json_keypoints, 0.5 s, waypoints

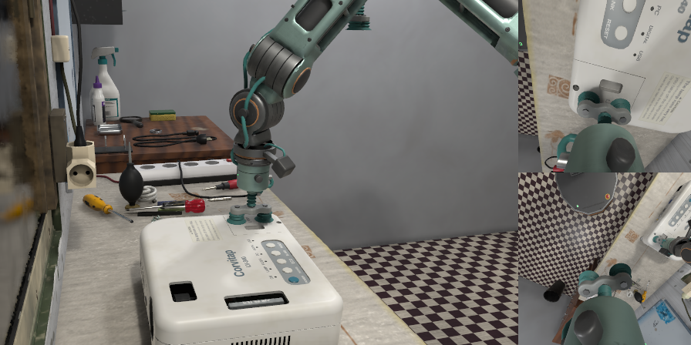R 454 49 1140, 0 0 -100, 0 100 0, 40. L 534 306 830, 6 -2 -100, 71 71 3, 0. Camera 128 1036 1154, 45 -85 -28, -88 -48 2
{"right": {"points": [453.5, 48.8, 1259.6, 453.7, 18.9, 1139.5, 453.7, 78.9, 1139.6]}, "left": {"points": [527.4, 308.3, 949.7, 541.2, 313.2, 830.2, 527.1, 299.0, 829.6]}}

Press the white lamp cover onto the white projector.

{"right": {"points": [455.6, 49.8, 1258.7, 455.6, 19.8, 1138.7, 455.6, 79.8, 1138.7]}, "left": {"points": [527.6, 308.1, 937.1, 541.6, 312.1, 817.6, 527.5, 298.0, 817.1]}}
